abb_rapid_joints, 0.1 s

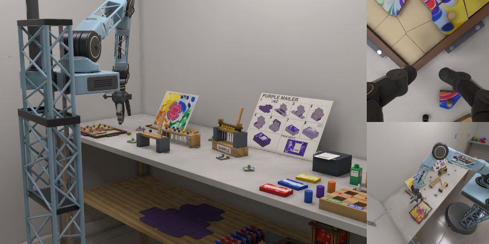R joints -36 62 16 90 -27 32 17, 552 524 75, 0 0 -100, 64 77 0, 32, tips 0 -29 176, 30 120 161, 0 27 178, -30 124 157. Torso joints 681. Camera -823 -1824 583, 61 77 -19, 79 -62 0
MoveAbsJ [-35.7,61.5,16.0,90.3,-26.9,32.1,16.7], vmax, fine, tool0;
g_MoveTo 31.8;
Set_thumb [0.0,-28.5,175.9];
Set_index [30.3,120.1,161.0];
Set_middle [0.0,26.6,178.4];
Set_ring [-30.3,124.0,157.4];
Set_torso [681.2];

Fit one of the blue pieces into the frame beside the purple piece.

MoveAbsJ [-29.8,64.6,19.7,84.0,-30.5,36.5,5.9], vmax, fine, tool0;
g_MoveTo 32.0;
Set_thumb [0.0,-29.3,175.8];
Set_index [30.3,125.1,157.0];
Set_middle [0.0,27.1,178.3];
Set_ring [-30.3,123.8,157.5];
